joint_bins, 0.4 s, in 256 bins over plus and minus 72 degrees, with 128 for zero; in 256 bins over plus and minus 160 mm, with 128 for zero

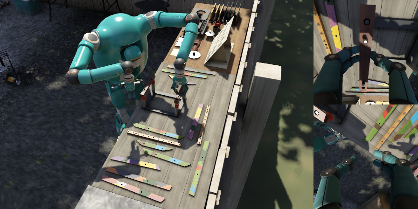R joints 78 63 -56 115 88 -96 86, 420 -185 952, 0 1 -100, 96 -29 0, 32, tips 0 -25 145, 12 24 146, -12 24 146. L joints 113 48 -114 96 -74 58 -83, 487 141 878, 1 3 -100, -82 -58 -3, 17, tips 0 16 145, 12 -18 146, -12 -18 146. Torso joints 469. Base. Camera 1601 -770 2134, -61 40 -69, 56 82 -2

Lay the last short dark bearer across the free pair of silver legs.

128 128 128 128 128 128 128 66 128 128 128 128 128 128 128 128 128 127 127 128 127 127 127 129 6 128 128 128 128 128 128 128 128 128 128 128 128 128
